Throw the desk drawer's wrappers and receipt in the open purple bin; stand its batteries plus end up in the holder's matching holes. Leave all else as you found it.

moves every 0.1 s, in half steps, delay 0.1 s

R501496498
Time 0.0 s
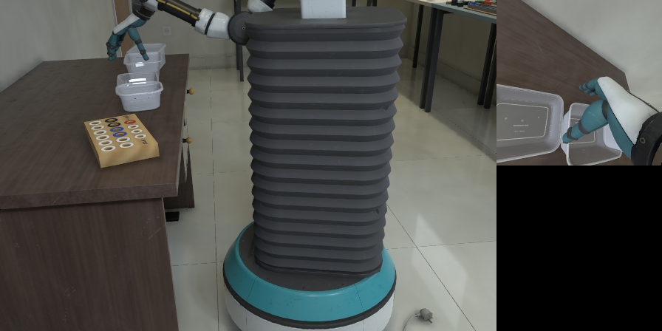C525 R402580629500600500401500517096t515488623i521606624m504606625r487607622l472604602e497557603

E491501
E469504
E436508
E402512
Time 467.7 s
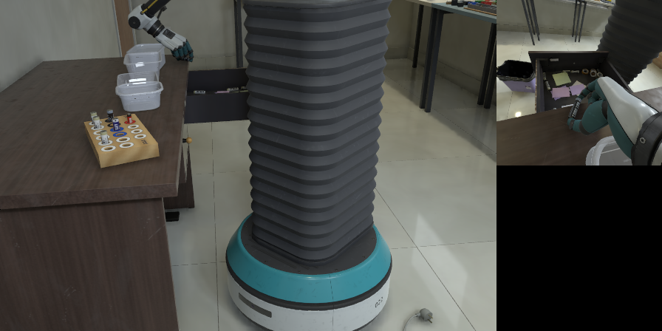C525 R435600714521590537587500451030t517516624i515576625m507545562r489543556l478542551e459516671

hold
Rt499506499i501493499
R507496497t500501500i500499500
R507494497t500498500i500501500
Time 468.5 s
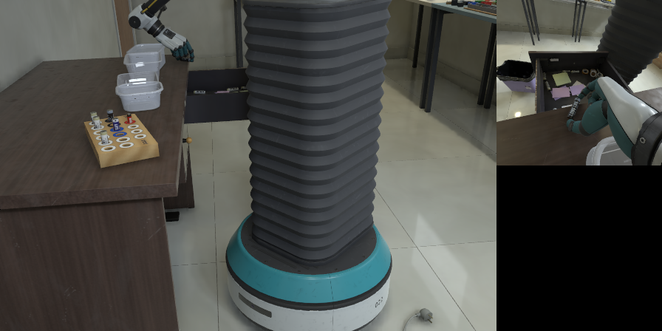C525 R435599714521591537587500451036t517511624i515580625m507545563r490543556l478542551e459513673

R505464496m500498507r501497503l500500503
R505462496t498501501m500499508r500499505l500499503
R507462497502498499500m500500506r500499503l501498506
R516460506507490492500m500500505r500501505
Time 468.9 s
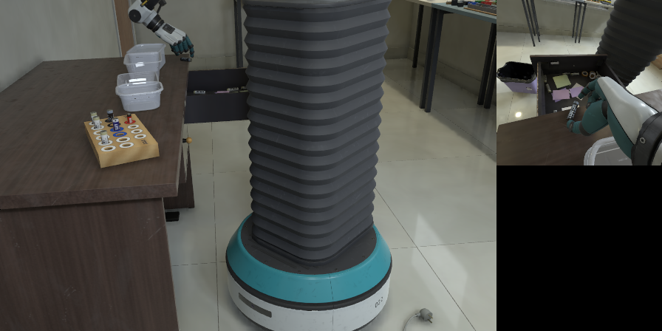C525 R435593714521590538588500452035t515512625i515581625m507543571r490541561l478540556e458503677

R526458519515476485500r500499505l500500503
R534470537524452476500r500499504l500500502
R536484550532430473500r500500502
R532496551534420474500r500500501
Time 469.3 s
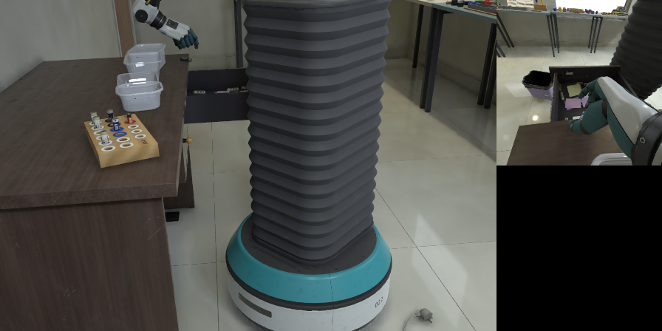C525 R441589723517579559598490485035t515512625i515581625m507543574r490540565l478539559e457496678

R523500547536418477500l501500501
R516502535534424487500
R511502524533432496500
R509502509533438509500
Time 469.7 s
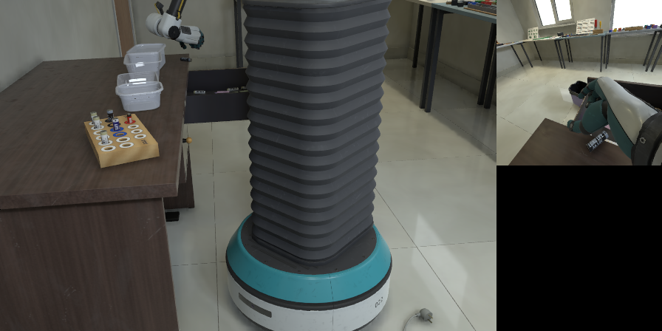C525 R442590731489562577594481529035t515512625i515581625m507543574r490540566l479539560e468500684

R506504495530442522500
R506504480527446532500
R507504466524448539500
R509504452520448544500
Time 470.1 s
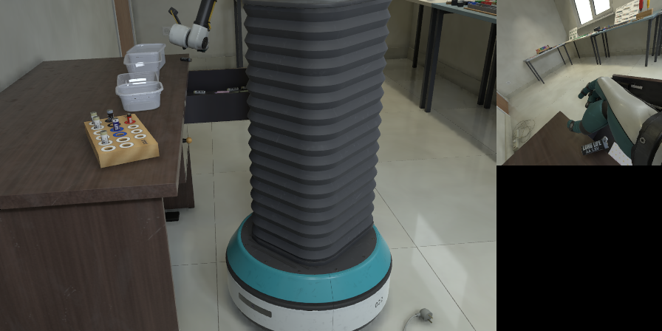C525 R442591728455545577583489555035t515512625i515581625m507543574r490540566l479539560e486510689

R511506442515448544500
R516510438511450539500
R517514440508454527500
R517516446507460515500
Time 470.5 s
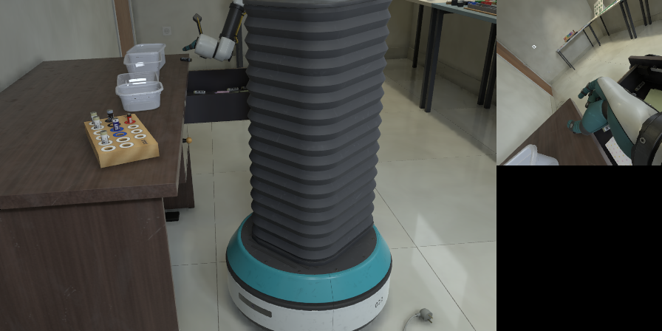C525 R443592717423525559561503579035t515512625i515581625m507543574r490540566l479539560e507520687

R515514460507470506500
R512510473505480502500
R504504485
hold
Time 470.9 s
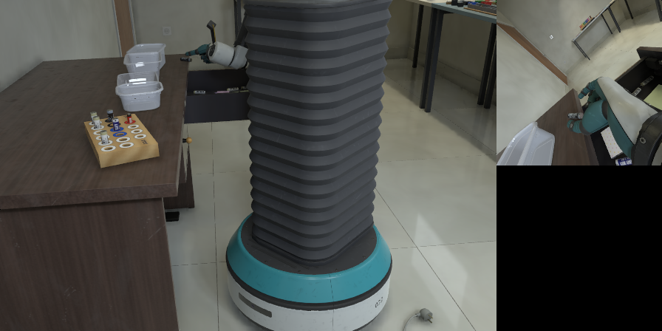C525 R445594711414521547549502587035t515512625i515581625m507543574r490540566l479539560e514524684

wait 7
R501498497
hold
hold
hold
R489506505500502500500t500508500i500492500
R478514510500504500500t500511500i500488500
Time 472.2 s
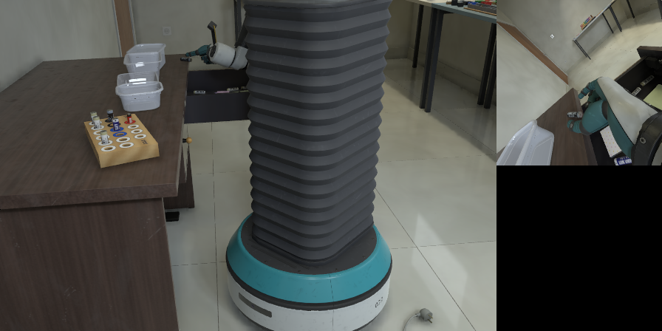C525 R445595711415521548549502587032t515514625i515580626m507543574r490540566l479539560e514525683

R475518509500504500500t500511500i500488500
R482518504t500501499i500498499
R490518502t500506499i501494499m500500499r500500499l500500499
R496516500t500504500i500496500m500500501r500500501l500499500
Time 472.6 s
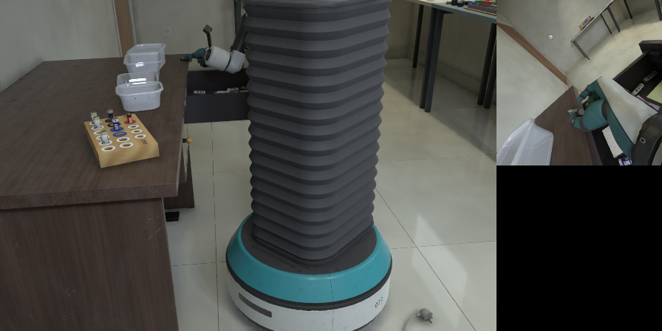C525 R441599713416521549551502586019t515522624i515570625m507543574r490540566l479539560e512529680

R497514499t500503500i500497500r500500501
R499510498i499500500r500500501
R499504498t500505499i500495499m500501499r500500498l500501499
Rt500502500i500499500m500501500r500500499l500501500
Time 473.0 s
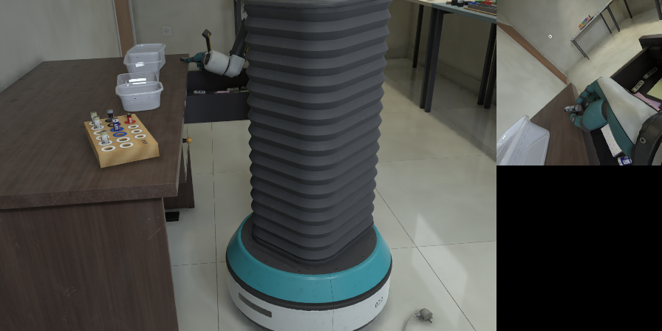C525 R441602713416521549551502586013t516527624i515566625m507543574r490540566l479539560e511532678

Rt500506499i501495499m500500498r500500498l500500499
Rt499509498i501492498m500500497r500500497l501500497
Rt498499501i499502501m499500501r500500501l501500500
Rt498501501i499501502
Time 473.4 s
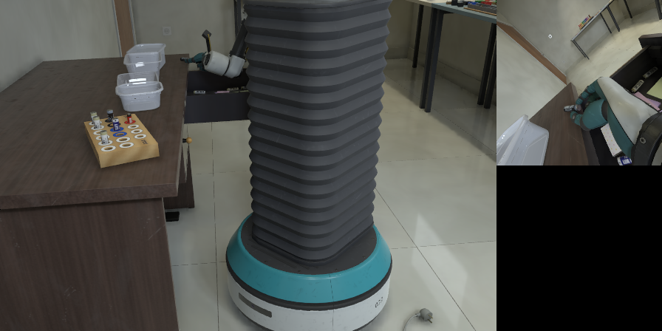C525 R441602713416521549551502586005t516533623i516561624m506543572r490540564l479539558e511532678

Rt499500500i500501500m500500502r500500502
Rt499507498i501492498m500500498r500501498l500500499
R499498498t500511497i502488497m500500497r500500497l500500497
Rt499509498i501492498m500500497r500500497
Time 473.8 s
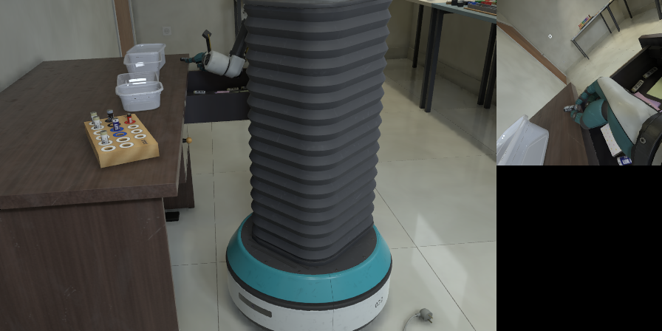C525 R441602713416521549551502586003t516534624i516560624m506544573r490540564l479539558e511532678

Rt499504499i500497499m500500497r500500497l501500497
Rt499503499m500500497r500500497
Rm500500497l500501498
Rm500500497r500501498
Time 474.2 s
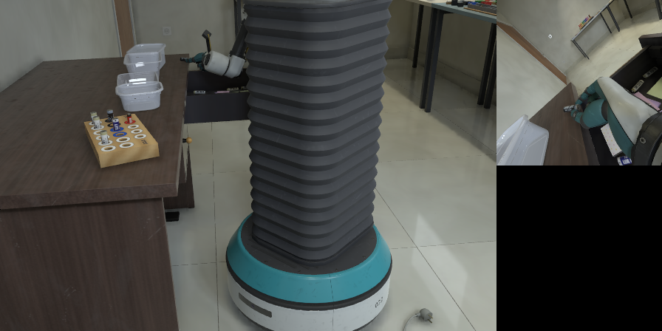C525 R441602713416521549551502586003t517534624i516560625m506544569r490540560l479540555e511532678

Ri500497499
hold
R499494498
R499478498
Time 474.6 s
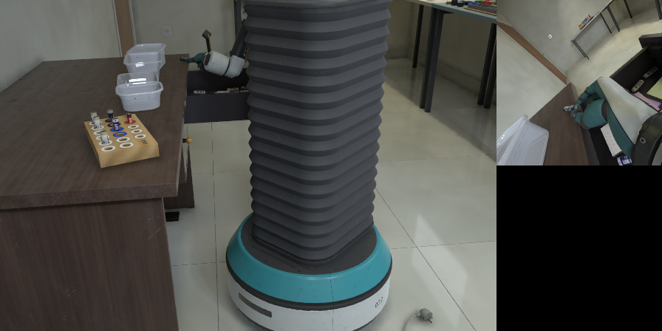C525 R441602713416521549551502586003t517534624i516560625m506544567r490541559l479540554e511532678

R501462493499504503500
R510460465487516519500
R521470429469530538500
R527484400455542551500
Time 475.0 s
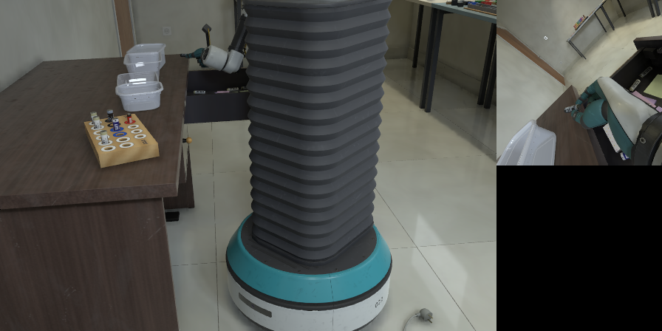C525 R443596707418516555558516580003t516534624i516560625m506544567r490541559l479540554e511528681

R530492386449550553500t500504499i501495499r499501499l500500499
R530498377447554548500t500506499i501494499m500501499l500501499
R531500368445554542500t500507498i501493498m500501498r500501498l500501498
R531504363445552534500t501508498i501492497m500501497r500501498
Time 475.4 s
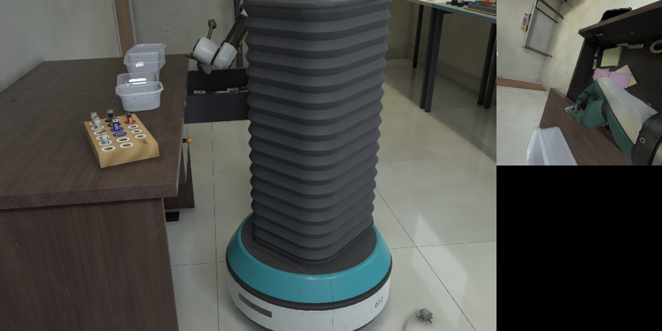C525 R450596682439518577567563539002t515535624i516559625m506545565r490542558l478541552e511533677

R526506359444550527500t501509497i501491496r500501498
R524508358443546519500i501491497l500500499
R519506353442542513500t501510497m500500499
R516504355444538508500
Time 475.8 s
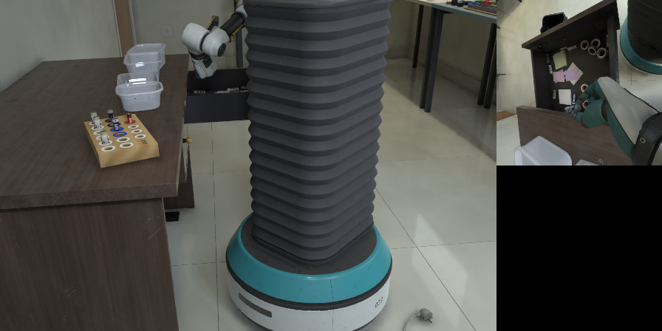C525 R455598655459542581564577492002t516535624i516560625m506545563r490543556l478541551e509540671

R512502352445536505500
R507498350445536500500
R504494349448536497500
R500488349453536493500
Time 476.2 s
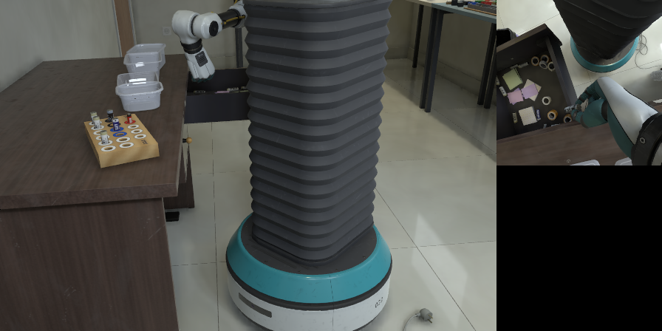C525 R457599630475565571558569457002t516535624i516560625m506545563r490543556l478541551e505547662

R496486350456536489500
R493480352460534485500
R491474353463532481500
R487468350464530479500
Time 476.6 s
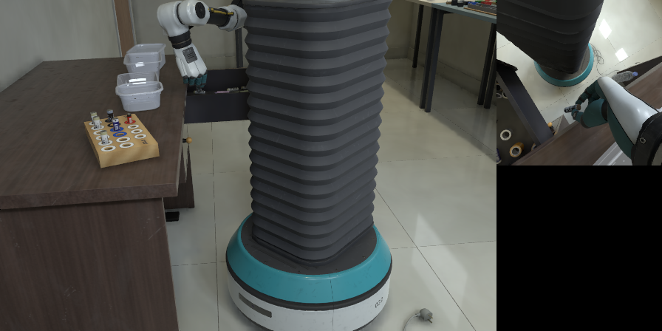C525 R457596598499585552549546426002t516535624i516560625m506545563r490543556l478541551e496553649

R483464354465524476500
R474460358467516475500
R465456360468508477500
R455454365468498482500
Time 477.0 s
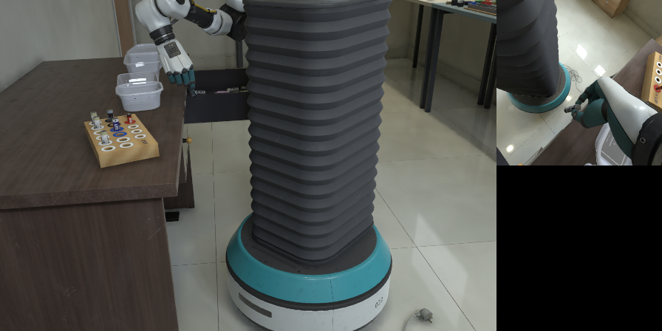C525 R452589570517593532547521414002t516535624i516560625m506545563r490543556l478541551e485557632

R447454368466490487500
R439456374466482493500
R434456378464476499500
R430458383464468507500
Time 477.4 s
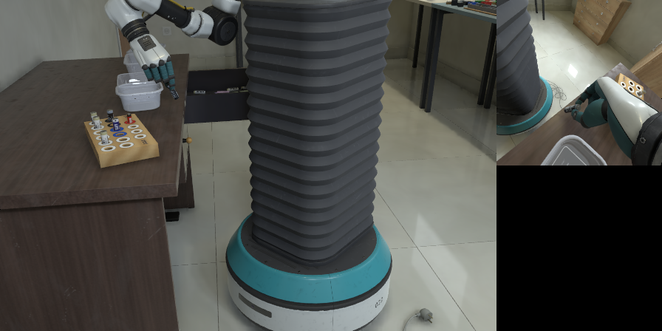C525 R440581545518597513559500419002t516535624i516560625m506545563r490543556l478541551e473554609

R426460389465462514500t502509498i502490497
R425460391465456520500
R428464399465450525500
R436474411467444530500
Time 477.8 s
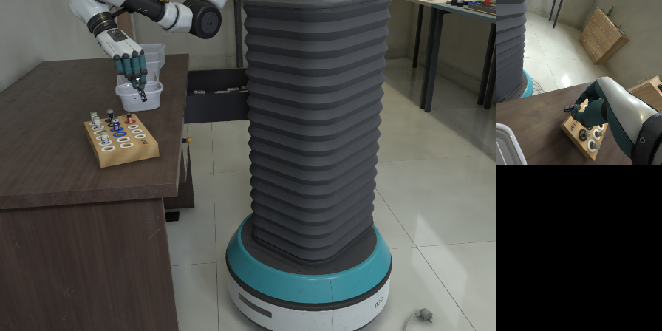C525 R426575526507600496578492438002t517535624i516559625m506545563r490543556l478541551e463543587

R447490425472444530500
R465516448480458524500
R482536471488474517500
R494544492495488509500
